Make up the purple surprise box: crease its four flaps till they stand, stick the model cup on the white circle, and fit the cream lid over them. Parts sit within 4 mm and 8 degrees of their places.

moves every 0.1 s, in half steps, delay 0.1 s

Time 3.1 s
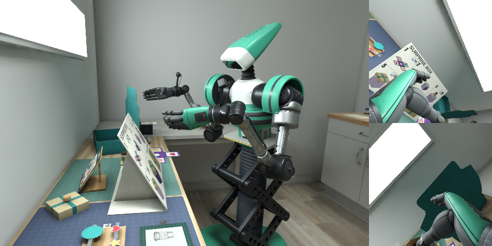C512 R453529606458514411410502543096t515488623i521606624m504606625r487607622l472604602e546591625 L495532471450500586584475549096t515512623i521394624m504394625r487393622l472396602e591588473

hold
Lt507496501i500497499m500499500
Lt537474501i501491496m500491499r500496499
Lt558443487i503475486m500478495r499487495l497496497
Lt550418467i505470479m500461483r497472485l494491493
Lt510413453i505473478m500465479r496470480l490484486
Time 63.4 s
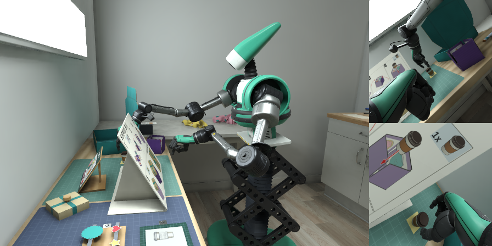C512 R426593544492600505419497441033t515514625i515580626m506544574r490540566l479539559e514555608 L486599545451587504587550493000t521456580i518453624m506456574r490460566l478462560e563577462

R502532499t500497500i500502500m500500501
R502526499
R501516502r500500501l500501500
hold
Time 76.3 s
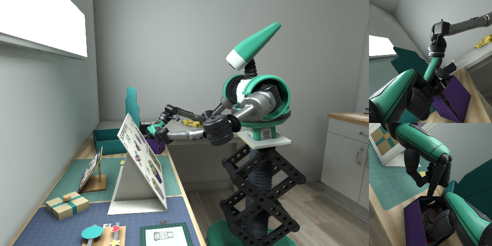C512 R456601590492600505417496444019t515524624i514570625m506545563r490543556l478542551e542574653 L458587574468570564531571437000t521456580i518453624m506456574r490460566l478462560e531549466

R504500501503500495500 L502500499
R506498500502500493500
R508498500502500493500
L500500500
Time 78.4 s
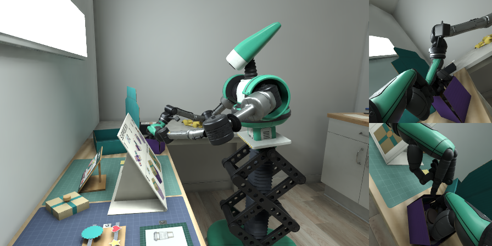C512 R458602590497600507417501444019t515524624i514570625m506545563r490543556l478542551e542574653 L459586574469570564531571437000t521456581i517452625m506456574r490460566l478462560e531549466

L534474467494486495500
R500496500 L553482453492478494500
R502494499 L565486443489474493500
R502490499 L570488440489474491500
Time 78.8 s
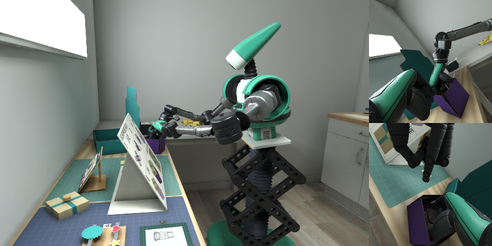C512 R458602590497600507417501444019t515524624i514570625m506545563r490543556l478542551e542574653 L467581565464575556541567438000t521456581i517452625m506456574r490460566l478462560e536545457

R500490500 L568488442489474491500
L564492448491476492500
R500498500 L555492454492478494500
L533496471494486495500
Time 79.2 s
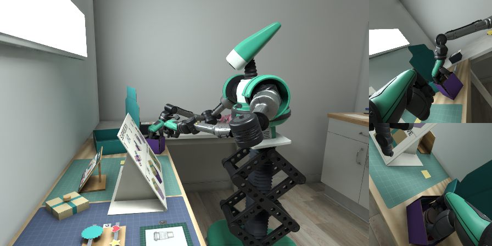C512 R458601590497600507417501444019t515524624i514570625m506545563r490543556l478542551e541574653 L481579553460580544556559442000t521456581i517452625m506456574r490460566l478462560e551544445

L512498490
hold
hold
hold
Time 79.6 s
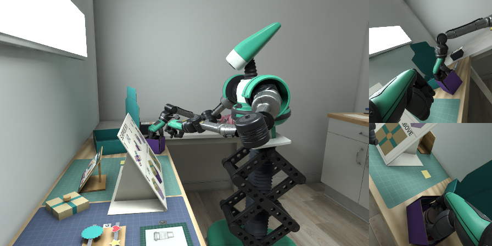C512 R458601590497600507417501444019t515524624i514570625m506545563r490543556l478542551e541574653 L483579551459582540559557443000t521456581i517452625m506456574r490460566l478462560e555543443

hold
hold
R500486500
R500472500
R501460502
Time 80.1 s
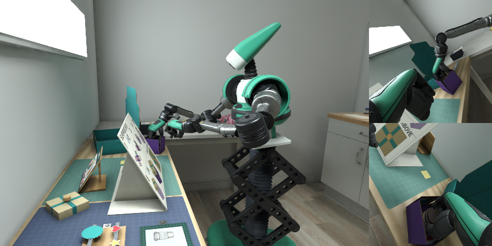C512 R458599590497600507417501444019t515524624i514570625m506545563r490543556l478542551e541574653 L483579551459582540559557443000t521456581i517452625m506456574r490460566l478462560e555543443

R501462502
R500474500
R500492500
R500516500
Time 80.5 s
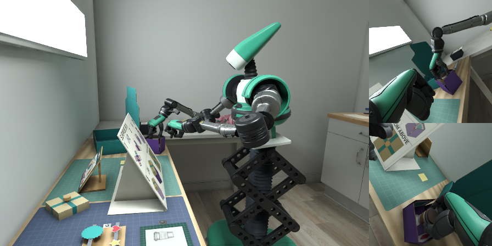C512 R458593590497600507417501444019t515524624i514570625m506545563r490543556l478542551e539572653 L483579551459582540559557443000t521456581i517452625m506456574r490460566l478462560e555543443

R500532500
R502536499
R502532499
R500524500
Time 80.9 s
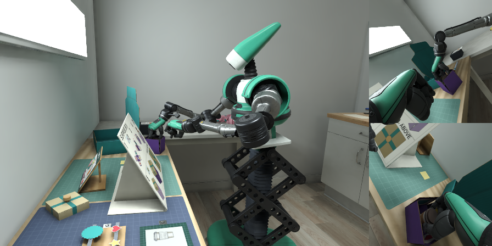C512 R458598590497600507417501444019t515524624i514570625m506545563r490543556l478542551e540573653 L483579551459582540559557443000t521456581i517452625m506456574r490460566l478462560e555543443

R500516500
R500512500
R500512500
R500510500
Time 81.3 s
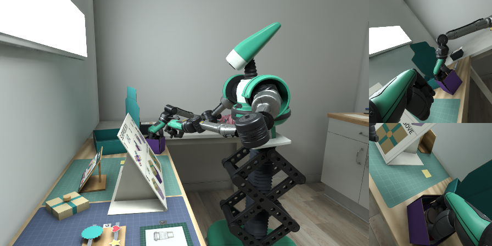C512 R458602590497600507417501444019t515524624i514570625m506545563r490543556l478542551e542574653 L483579551459582540559557443000t521456581i517452625m506456574r490460566l478462560e555543443

R502510499
hold
R500510500
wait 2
R500504500
R500500500
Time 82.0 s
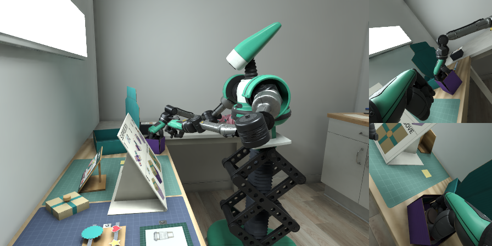C512 R458602590496600507417501444019t514524624i514570625m506545563r490543556l478542551e542574653 L484579551459582540559557443000t521456581i517452625m506456574r490460566l478462560e555543443

R500496500
R500492500
R500490500
R502490499
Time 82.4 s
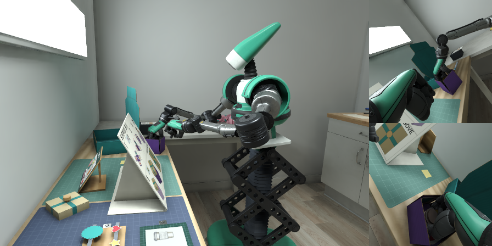C512 R458602590497600507417501444019t514524624i514570625m506545563r490543556l478542551e542574653 L483579551459582540559557443000t521456581i517452625m506456574r490460566l478462560e555543443

hold
hold
hold
R500482500t502525492i504474492
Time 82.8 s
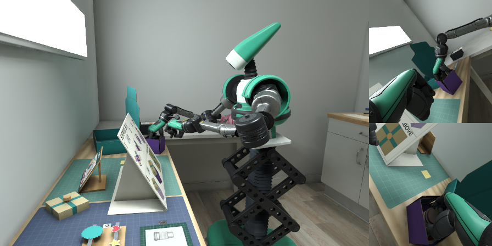C512 R458600590497600507417501444019t514524624i514570625m506545563r490543556l478542551e541574653 L483579551459582540559557443000t521456581i517452625m506456574r490460566l478462560e555543443

R501462502t502522493i504477493
R501444502t502520494i504479494
R500436500t501518495i503481495
R500432500t501517496i502482496
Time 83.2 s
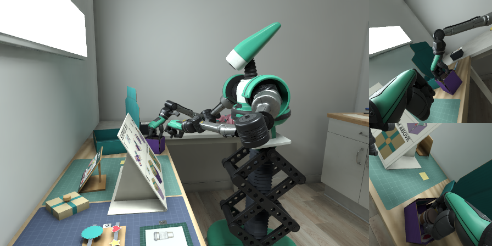C512 R458594590497600507417501444019t514524624i515570625m506545563r490543556l478542551e539572653 L483579551459582540559557443000t521456581i517452625m506456574r490460566l478462560e555543443

R502436499t501516496i502483496
R500442500
R500450500t502516496i503484496
R500470500i502484496
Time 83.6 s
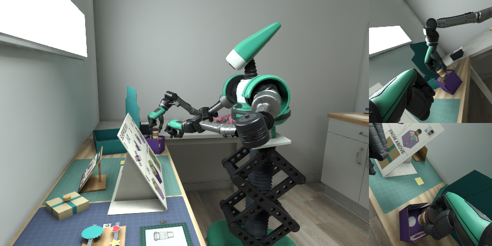C512 R458580590497600507417501444019t514523624i515570625m506545563r490543556l478542551e535568652 L483579551459582540559557443000t521456581i517452625m506456574r490460566l478462560e555543443

hold
R500498500t501515497
hold
Ri502485496
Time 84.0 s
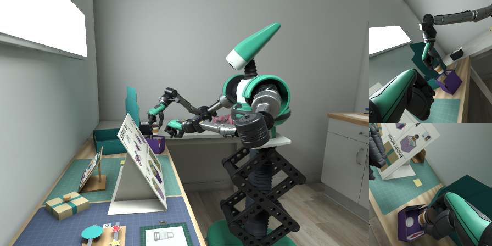C512 R458577590497600507417501444019t515523624i515570625m506545563r490543556l478542551e533567652 L483579551459582540559557443000t521456581i517452625m506456574r490460566l478462560e555543443

Rt502515496
hold
hold
R500522500499500502500
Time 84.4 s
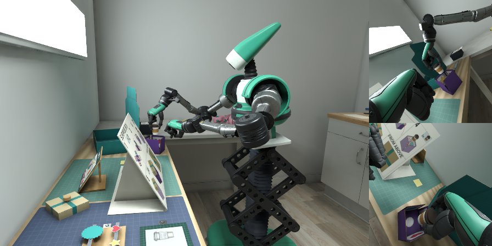C512 R458577590497600507417501444020t515523624i515570625m506545563r490543556l478542551e533567652 L483579551459582540559557443000t521456581i517452625m506456574r490460566l478462560e555543443

R499546498497500505500
R499564498
R500568500
R500566500
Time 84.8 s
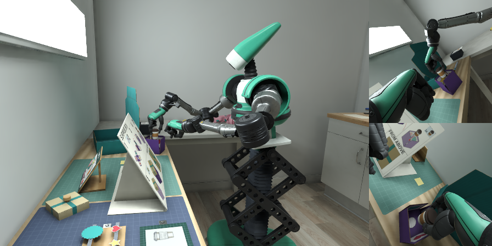C512 R458585589495600506417499444020t515523624i515570625m506545563r490543556l478542551e537570653 L483579551459582540559557443000t521456581i517452625m506456574r490460566l478462560e555543443

R500558500
R500548500
R500540500
R499528498
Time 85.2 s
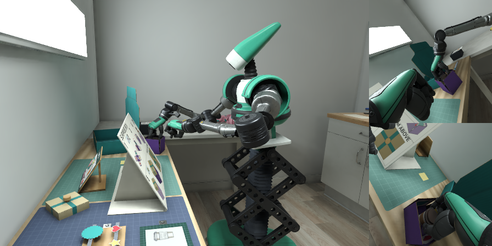C512 R458597590495600506417499444020t515523624i515570625m506545563r490543556l478542551e541573653 L483579551459582540559557443000t521456581i517452625m506456574r490460566l478462560e555543443

R500518500
R500510500
R500508500
R502506499
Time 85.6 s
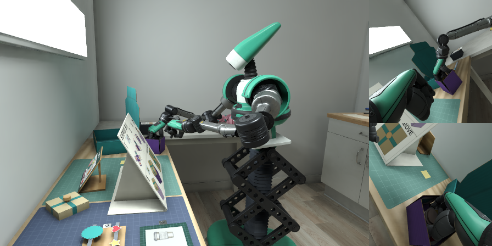C512 R458602590495600506417499444020t515523624i515570625m506545563r490543556l478542551e543575653 L483579551459582540559557443000t521456581i517452625m506456574r490460566l478462560e555543443

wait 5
Rt503516497
hold
hold
Lt500500502i499497501
Lt499501515i498483504
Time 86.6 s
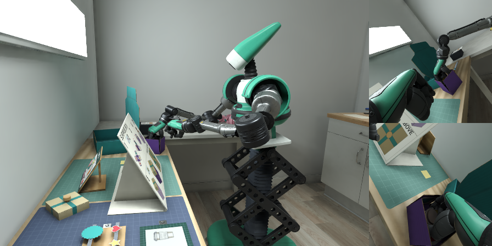C512 R458602589494600506417498444020t515523624i515570625m506545563r490543556l478542551e543575653 L483579551459582540559557443000t521456581i517452625m506456574r490460566l478462560e555543443

Lt497517537i498468504
Lt495545540i499451499l501500499
Lt496551526i500462497
Lt497538507i500473495
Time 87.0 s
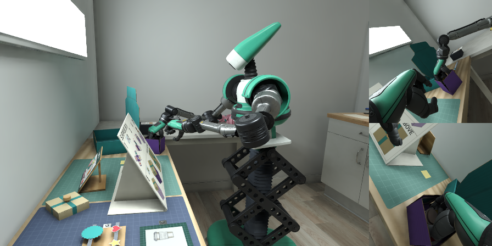C512 R458602589494600506417499444020t515523624i515570625m506545563r490543556l478542551e543575653 L483579551459582540559557443034t517484623i515412628m506456574r490460566l478462560e555543443

Lt499518498l501499500
Li500494498
Lt500503499
hold
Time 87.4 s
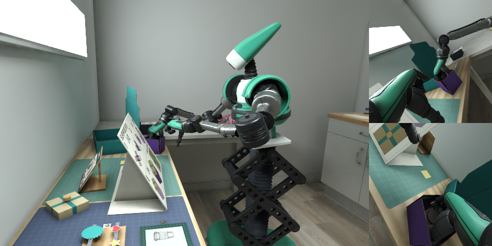C512 R458602589494600506417499444020t515523624i515570625m506545563r490543556l478542551e543575653 L483579551459582540559557443071t515512623i515395624m506456574r490460566l479461559e555543443

hold
R500506500
hold
hold
hold
hold
Rt503515497i501487497
hold
hold
hold
Rt503516496
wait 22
R500502500
R500500500t502513498i501489498
R500498500t502512498i501490498
Rt502511498i501491498
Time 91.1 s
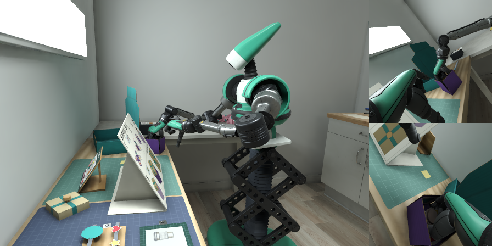C512 R458602589495600506417499444020t515523624i515570625m506545563r490543556l478542551e543575653 L483579551459582540559557443071t515512623i515395624m506456574r490460566l479461559e555543443

R502496499t502510498
R502492499i501492498
R500490500t500509498
R500492500
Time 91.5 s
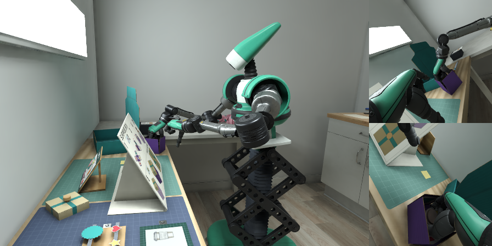C512 R458601589495600506417499444020t517523624i514571625m506545563r490543556l478542551e542575653 L483579551459582540559557443071t515512623i515395624m506456574r490460566l479461559e555543443

R500494500i502492499
hold
hold
Rt500508499
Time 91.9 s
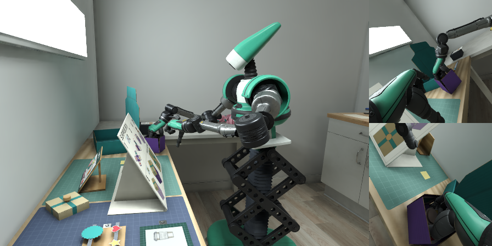C512 R458600589495600506417499444020t516523624i515571625m506545563r490543556l478542551e542574653 L483579551459582540559557443071t515512623i515395624m506456574r490460566l479461559e555543443

hold
hold
hold
hold
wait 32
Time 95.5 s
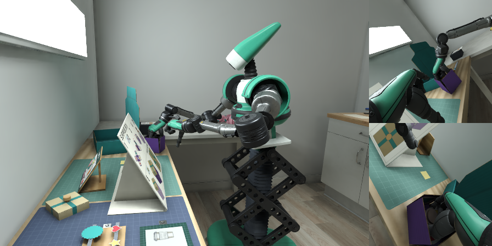C512 R458600589495600506417499444020t516523624i515571625m506545563r490543556l478542551e542574653 L483579551459582540559557443071t515512623i515395624m506456574r490460566l479461559e555543443

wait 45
Rt499508498
hold
hold
hold
hold
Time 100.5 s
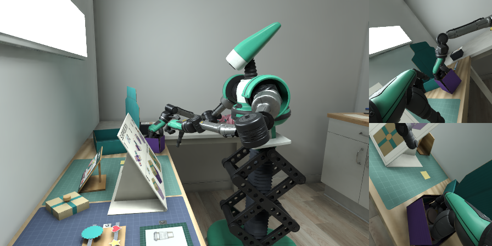C512 R458600589495600506417499444020t515523624i515571625m506545563r490543556l478542551e542574653 L483579551459582540559557443071t515512623i515395624m506456574r490460566l479461559e555543443

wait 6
Rt502508499
hold
hold
hold
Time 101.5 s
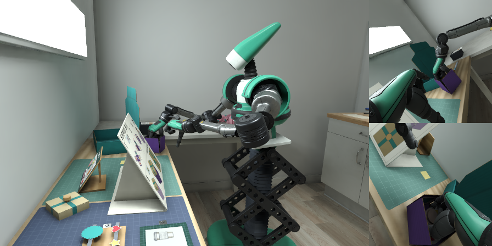C512 R458600589495600506417499444020t516523624i515571625m506545563r490543556l478542551e542574653 L483579551459582540559557443071t515512623i515395624m506456574r490460566l479461559e555543443

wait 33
R502502499501500502500
R502504499501500504500
R502506499
R502506499501500502500
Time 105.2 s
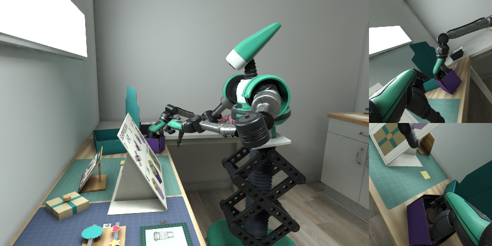C512 R458601589494600506417498444020t516523624i515571625m506545563r490543556l478542551e543575653 L483579551459582540559557443071t515512623i515395624m506456574r490460566l479461559e555543443

R500506500
R500504500
hold
hold
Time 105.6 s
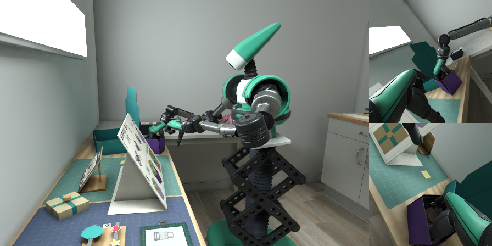C512 R458602589493600506417498444020t516523624i515571625m506545563r490543556l478542551e543575653 L483579551459582540559557443071t515512623i515395624m506456574r490460566l479461559e555543443

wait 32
Rt500507499i501494499 L498474486493502504500t500493502i500502501
Rt500502500i500498500 L496448474484504509500t500488501i500508501
Rt500499500i500501500 L496430464478506511500t500485501i500512501
R500498500t500499500i500501500 L495426462474506512500t500489500i500512500
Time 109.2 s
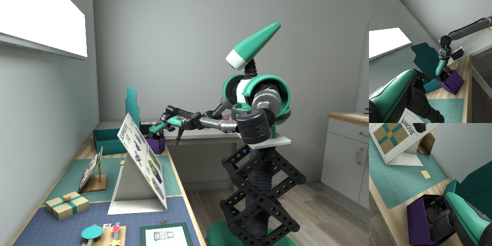C512 R458602589493600506417498444021t516522624i516571626m506545563r490543556l478542551e543575653 L483574548457583537556556439063t515506625i515399625m506456574r490460566l479461559e555538441

R500492500t500498500i500502500 L492420461475506514500t500490500i500512500
R500486500t500498500i500502500 L492420459475506514500t500488500i500513500
R501476502t500495500i500505500m500500501r500500501l500500501 L491422455475506514500t500496500i500504500
R502464501i500504500m500499505r500499502l500499504 L488424451474506512500t501487499i501512499m500500498r500500498l500500499
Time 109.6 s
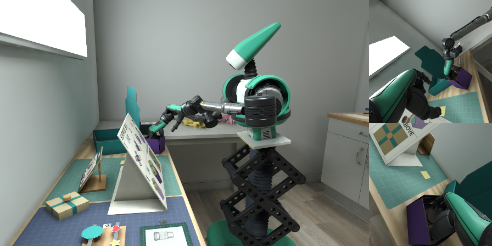C512 R458601589493600506417498444024t516521624i515573626m506545563r490543556l478542551e543575653 L481559540451584525549550429043t515493625i515413625m506456574r490460566l479461559e559525438

R500442500m500498507r500498506l500499503 L478430448474506512500t500498500i500504500m500500501r499500500l500501500
R503424503m500499507r500499504l501498505 L471440444476506511500t500498500m500500501r500500501
R511414516497500503500m500500506l501500503 L461452439478506511500t500494499i500508499m501500500r500499500l501500500
R525418534492498507500r500498503l500500503 L454460434480506510500t501482497i502519497m500500497r500500497l501499498
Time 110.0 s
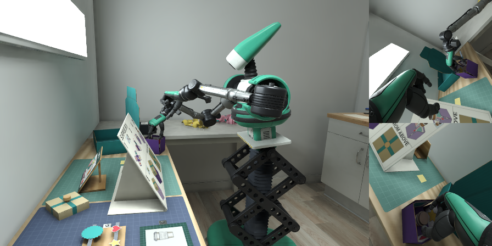C512 R458592589493600506417497444029t515516624i515578626m506543569r490541560l478541554e540572654 L478544529444582513542541419029t515484624i516423625m506456574r490460566l479461559e564518436

R541442563487498512500m500500503r500498504l500500502 L449470434482504510500t500501500i500498500m500501500r500501500l500499500
R558470583482498516500 L447478434484504509500m500500501r500500501l500500501
R562486588480496518500m500500501r500500502 L448482438486504508500m500500502
R560488582482496518500r500501501l501500501e631478570 L449484440488502508500e492492502
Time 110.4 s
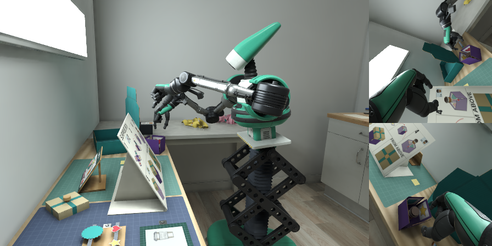C512 R466577601484599497419485444030t515516624i515578626m506543574r490539565l478540558e551568666 L466536513438579503536531412023t515480624i516426625m506457574r490460566l479461559e565517436

R559488580482496516500e635508525 L451486441487502506500t500501500
R561490586480496516500e640534488 L451486441487502506500
R560490591482498518500l500499501e632538467 L454486445490502507500
R557492587484500517500 L461490451490502507500
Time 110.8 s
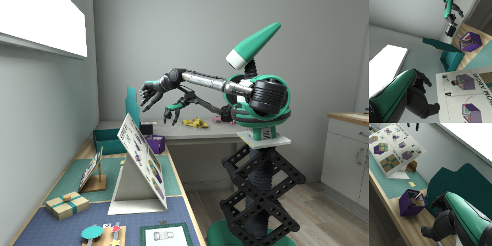C512 R478574617471594482424466445030t515516624i515578626m506543574r490540566l479540559e579570673 L456533501435576497532525409029t515484624i515422625m506457574r490460566l479461560e563515437

R550492577486498515500 L465488458491502505500
R543496567487498512500 L468490462491502505500
R528498544492500507500 L478494475
R512500519 L491498490
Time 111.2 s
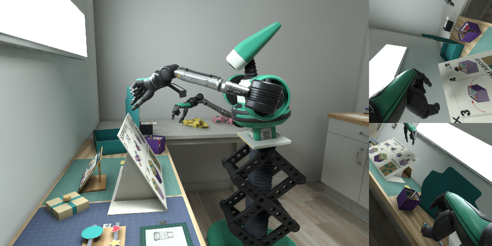C512 R488571633460587472429451448030t515516624i515578626m506543574r490540566l479539560e599576663 L448530491432573494530520407029t515484624i515422625m506457574r490460566l479461560e560515438

R504502505500500500500
R501502502
hold
hold
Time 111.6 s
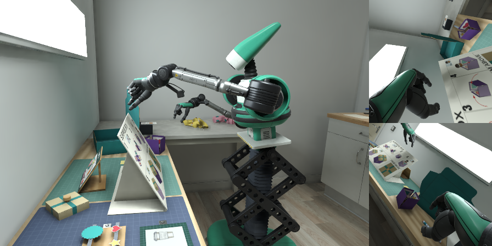C512 R490571635459586471430450449030t515516624i515578626m506543574r490540566l479539560e601577662 L447530490431572493530520406029t515484624i515422625m506457574r490460566l479461560e559515438

hold
B501504499
B503512497
B506522495
B509533493
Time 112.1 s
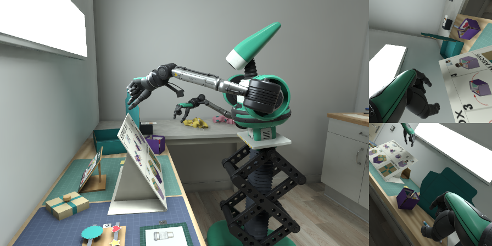C512 R490572634459586471430450450030t515516624i515578626m506543574r490540566l479539560e601576660 L446530489431572493529519406029t515484624i515422625m506457574r490460566l479461560e558515436

B512543490
B514551488
B516557487
B518562486
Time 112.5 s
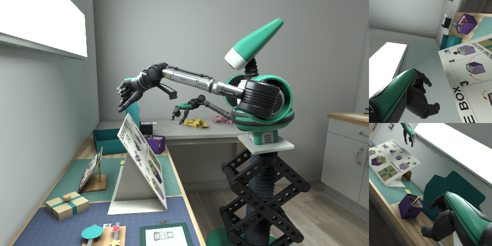C512 R488571617458587472428450452030t515516624i515578626m506543574r490540566l479539560e600577642 L439530473431572496526519406029t515484624i515422625m506457574r490460566l479461560e551515420

B519565485
B519567485
B518566485
B518563486
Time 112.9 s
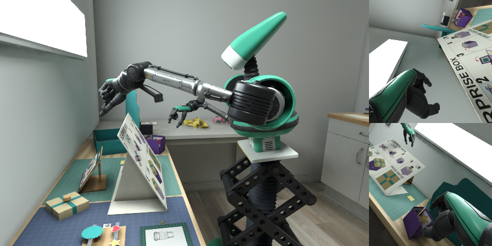C512 R484571593457587474426450455030t515516624i515578626m506543574r490540566l479539560e597577615 L429530452431572499522520404029t515484624i515422625m506457574r490460566l479461560e539515395

B517559487
B515553488
B512545489
B510536492
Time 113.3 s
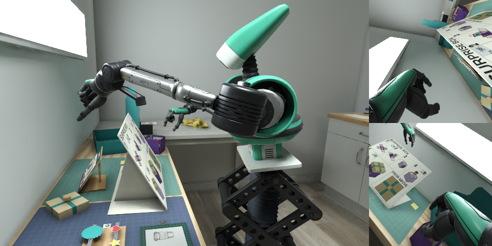C512 R480571573456587476424450458030t515516624i515578626m506543574r490540566l479539560e593576590 L420530434431572501519520404029t515484624i515422625m506457574r490460566l479461560e527515372

B507526495
B504514497
hold
L503496507
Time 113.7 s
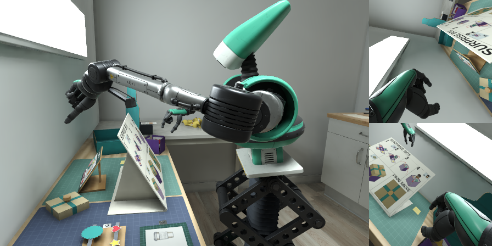C512 R478571565456587477424450459030t515516624i515578626m506543574r490540566l479539560e591576578 L416530427431572503517520404029t515484624i515422625m506457574r490460566l479461560e521515362

hold
hold
hold
hold
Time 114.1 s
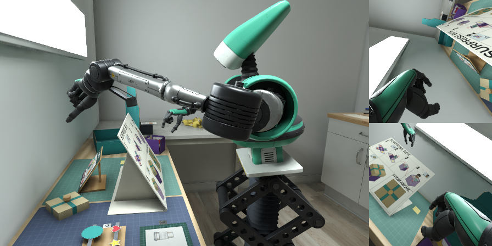C512 R478571566456587477424450459030t515516624i515578626m506543574r490540566l479539560e591576578 L416530427431572502517520403029t515484624i515422625m506457574r490460566l479461560e521515362

hold
hold
L491528500498502496500
L481558496499504492500
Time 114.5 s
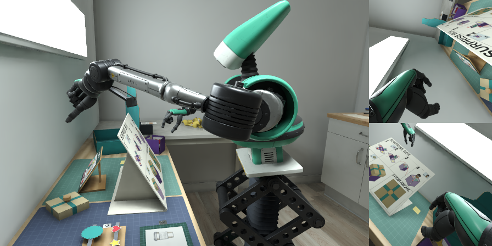C512 R478571566456587476424450459030t515516624i515578626m506543574r490540566l479539560e591576578 L416530428431572502517519403029t515484624i515422625m506457574r490460566l479461560e521515362

L472582495499506487500
L471586498498506486500
L471590500496506486500
L473592503497506488500e467518524
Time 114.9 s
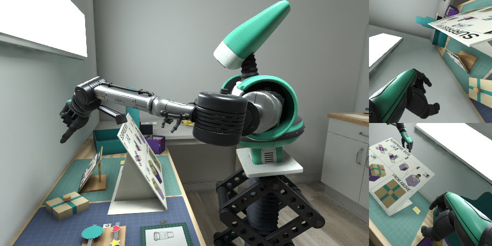C512 R478571566456587477424450459030t515516624i515578626m506543574r490540566l479539560e591576578 L411548427438578504515516402029t515484624i515422625m506457574r490460566l479461560e516519364

L477592508497506488500e467518525
L482590513497506488500e466522528
L486590517497504488500e468528527
L487582521498504490500e472526526
